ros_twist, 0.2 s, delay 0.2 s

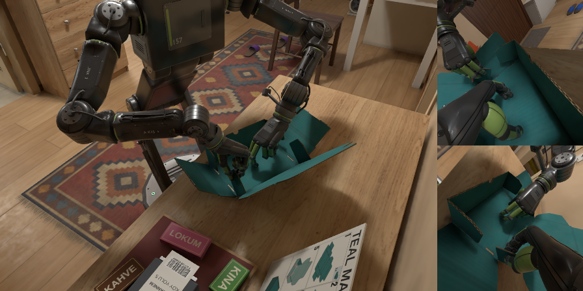R 494 -107 67, 29 -12 -95, 5 99 -11, 0, tips 14 40 124, 23 54 125, 6 53 124, -10 40 58, -21 41 52. L 448 51 17, 9 0 -100, -3 100 0, 65, tips 14 -6 124, 24 -84 124, 7 -89 125, -10 -40 65, -21 -39 59. Base. Camera 1005 -491 752, -62 41 -67, 57 82 -3

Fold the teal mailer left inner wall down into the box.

right_twist: {linear: {x: -0.047, y: 0.001, z: -0.046}, angular: {x: -0.10, y: -0.23, z: 0.04}}
right_gripper: {position: 0.000}
right_thumb: {thumb_x: 0.000, thumb_y: 0.000, thumb_z: 0.000}
right_index: {index_x: 0.000, index_y: 0.000, index_z: 0.000}
right_middle: {middle_x: 0.000, middle_y: 0.000, middle_z: 0.000}
right_ring: {ring_x: 0.000, ring_y: 0.005, ring_z: -0.005}
right_little: {little_x: 0.000, little_y: 0.000, little_z: 0.000}
left_twist: {linear: {x: 0.000, y: 0.000, z: 0.000}, angular: {x: 0.00, y: 0.00, z: 0.00}}
left_gripper: {position: 0.068}
left_thumb: {thumb_x: 0.000, thumb_y: 0.000, thumb_z: 0.000}
left_index: {index_x: 0.000, index_y: 0.000, index_z: 0.000}
left_middle: {middle_x: 0.000, middle_y: 0.000, middle_z: 0.000}
left_ring: {ring_x: 0.000, ring_y: 0.000, ring_z: 0.000}
left_little: {little_x: 0.000, little_y: 0.000, little_z: 0.000}
cmd_vel: {linear: {x: 0.000, y: 0.000}, angular: {z: 0.00}}
